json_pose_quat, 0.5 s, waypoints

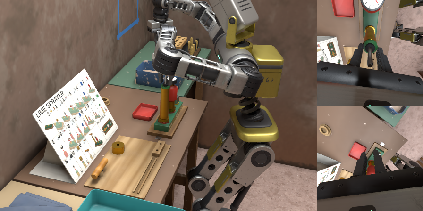R 334 -335 292, 0 0 -100, -91 -42 0, 18. L 318 -50 241, 0 0 -100, -87 50 0, 32. Base. Camera 444 1630 1021, -5 -88 -47, -100 4 4
{"right": {"position": [0.334, -0.335, 0.292], "rotation": [0.000, -0.842, 0.540, 0.000], "gripper": 0.018}, "left": {"position": [0.318, -0.050, 0.241], "rotation": [0.000, -0.501, 0.865, 0.000], "gripper": 0.032}, "base": [0.000, 0.000, 0.000]}

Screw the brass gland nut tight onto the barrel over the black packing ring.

{"right": {"position": [0.333, -0.335, 0.292]}, "left": {"position": [0.323, -0.044, 0.313], "rotation": [0.001, -0.502, 0.865, 0.000], "gripper": 0.064}}
